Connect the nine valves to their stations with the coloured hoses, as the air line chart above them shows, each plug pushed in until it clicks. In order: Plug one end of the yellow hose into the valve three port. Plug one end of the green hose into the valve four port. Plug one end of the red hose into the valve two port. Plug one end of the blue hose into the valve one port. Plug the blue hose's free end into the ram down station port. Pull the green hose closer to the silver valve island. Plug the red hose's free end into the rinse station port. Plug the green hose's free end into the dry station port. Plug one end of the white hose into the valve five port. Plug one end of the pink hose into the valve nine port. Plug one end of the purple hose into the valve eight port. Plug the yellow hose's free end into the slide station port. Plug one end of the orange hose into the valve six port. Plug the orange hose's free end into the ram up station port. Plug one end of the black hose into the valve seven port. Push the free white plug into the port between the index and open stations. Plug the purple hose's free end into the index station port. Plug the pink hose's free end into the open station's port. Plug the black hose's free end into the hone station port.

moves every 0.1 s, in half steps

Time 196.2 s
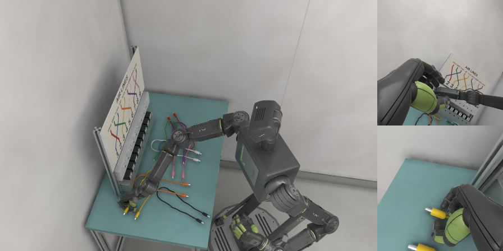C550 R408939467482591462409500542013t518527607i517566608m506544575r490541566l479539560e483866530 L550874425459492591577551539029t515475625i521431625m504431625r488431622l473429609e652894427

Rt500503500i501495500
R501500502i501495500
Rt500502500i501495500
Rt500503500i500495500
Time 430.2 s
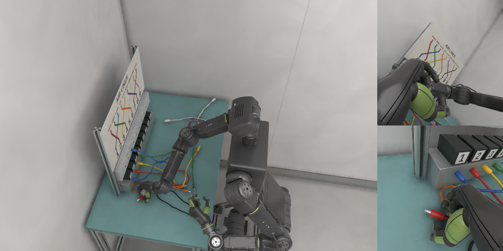C550 R427938485468592478444500583016t517525607i517568608m506544574r490540566l479539559e493872538 L505875454510490599587549496017t517475606i517431608m506456575r490460566l479461559e595894407

R500518500500500500500
R500514502
R500512502500500498500
hold
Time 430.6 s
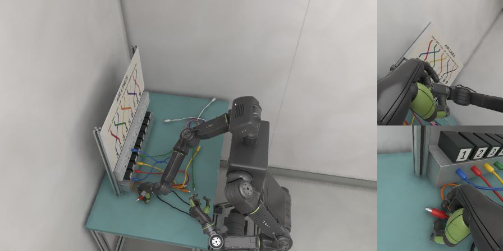C550 R427939485468592479444499583016t517525607i517568607m506544574r490540566l479539559e494873537 L506875454510490599587549496017t517475606i517431608m506456575r490460566l479461559e595894407

hold
hold
R502506500t500505499i500496501
R502504500t500504500
R502502500t500504500
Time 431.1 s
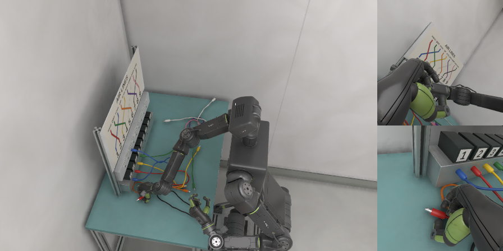C550 R427939485468592479444499583012t517528606i517566607m506544574r490540566l479539559e494872537 L506875454510490599587549496017t517475606i517431608m506456575r490460566l479461559e595894407

Rt500502500i500501500
Rt500502500
Rt500502500
Rt500500499i500497500
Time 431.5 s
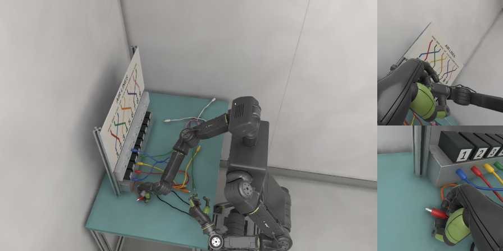C550 R427939485468592479444500583010t517531607i517567607m506544574r490540566l479539559e494872537 L506875454510490599587549496017t517475606i517431608m506456575r490460566l479461559e595894407

Rt501508495i502489496m500500498r500500498l500500498
Rt500503500i500496501m500500501r499500500l500500501
Ri500497502m500500501r500500501l500500501
Rt500501500i500498500m500500501r500500501l500500501
